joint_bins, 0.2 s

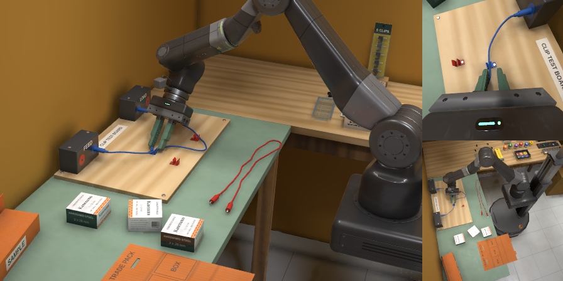R joints 10 57 63 41 65 72, 671 -23 829, 12 59 -80, 98 -20 0, 20. Torso joints 414. Base. Camera 19 1468 1662, 28 -85 -45, -94 -34 5

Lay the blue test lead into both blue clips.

128 128 128 128 128 128 89 128 128 128 128
